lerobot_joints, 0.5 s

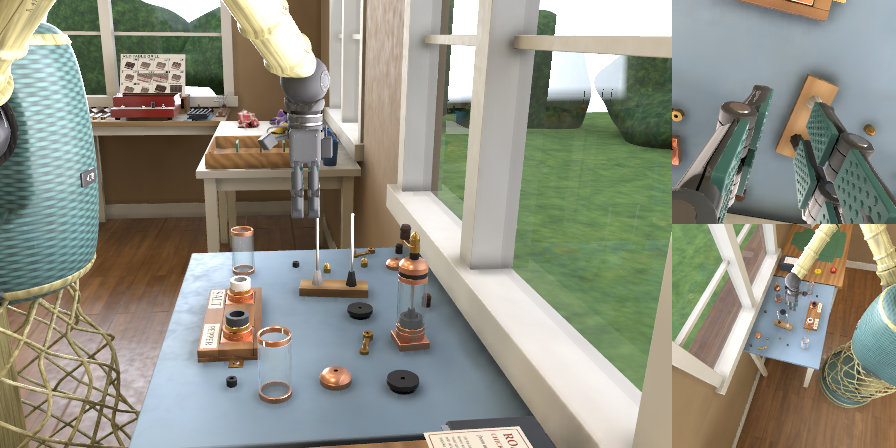R joints 137 18 43 117 -54 -52 62, 616 -14 1001, 0 0 -100, -7 100 0, 28. Torso joints 613. Base. Camera 711 -1111 1310, -3 95 -30, 100 4 1
{"j1.pos": 137.1, "j2.pos": 18.2, "j3.pos": 43.3, "j4.pos": 116.6, "j5.pos": -53.6, "j6.pos": -52.2, "j7.pos": 62.5, "grip.pos": 25, "t1.pos": 613.0, "forward.pos": 0.0, "left.pos": 0.0, "turn_left.pos": 0.0}

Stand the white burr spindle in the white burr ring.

{"j1.pos": 134.4, "j2.pos": 13.4, "j3.pos": 46.7, "j4.pos": 109.2, "j5.pos": -50.7, "j6.pos": -54.6, "j7.pos": 61.8, "grip.pos": 25, "t1.pos": 613.9, "forward.pos": 0.0, "left.pos": 0.0, "turn_left.pos": 0.0}
